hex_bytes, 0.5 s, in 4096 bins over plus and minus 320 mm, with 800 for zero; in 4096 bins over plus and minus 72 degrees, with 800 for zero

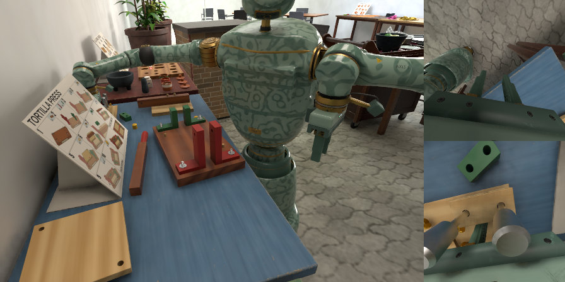R -520 462 1007, 8 100 2, 29 0 -96, 32. L 257 340 505, 0 100 0, -65 0 -76, 36. Base. Camera 483, -2 51 86, 100 3 0

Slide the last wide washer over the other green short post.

800804802800800800BE6800800800800800800AC8800800800
